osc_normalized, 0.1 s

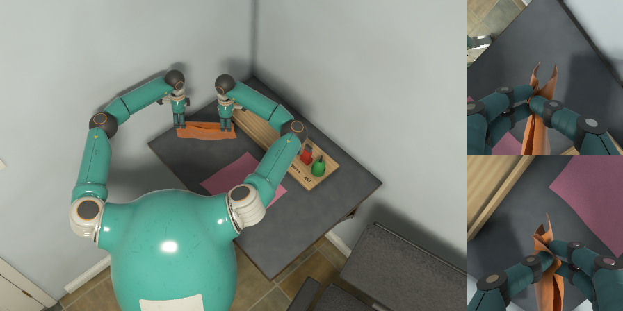R 526 -209 165, 0 0 -100, -98 17 0, 0, tips 0 0 143, 12 12 146, -12 13 145. L 565 -32 164, 0 0 -100, 99 -16 0, 0, tips 0 -7 141, 12 -21 145, -12 -21 146. Base. Camera -540 -170 1550, 55 -3 -83, -8 -100 -2

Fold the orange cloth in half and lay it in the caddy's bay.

[-0.035, -0.001, 0.007, 0.013, -0.001, -0.070, 1.00, 0.000, 0.000, 0.000, 0.000, 0.000, 0.000, 0.000, 0.000, 0.000, 0.009, -0.021, 0.006, 0.000, 0.000, -0.078, 0.99, 0.000, 0.000, 0.000, 0.000, 0.000, 0.000, 0.000, 0.000, 0.000, 0.000, 0.000, 0.000]
